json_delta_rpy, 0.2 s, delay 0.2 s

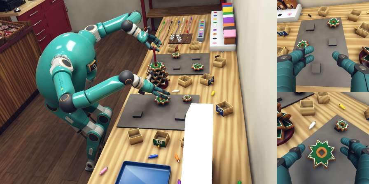R 659 -281 73, 56 48 -67, 71 -69 11, 79, tips 0 -49 145, 12 47 146, -12 48 146. L 580 108 148, 74 10 -67, 0 -99 -14, 40, tips 0 30 146, 12 -28 146, -12 -28 147. Base. Camera 920 -1399 866, -27 79 -56, 96 23 -14

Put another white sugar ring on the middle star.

{"left": {"position": {"x": 10.4, "y": 45.3, "z": -8.5}, "rotation": {"roll": 0.6, "pitch": -0.5, "yaw": 6.6}}}
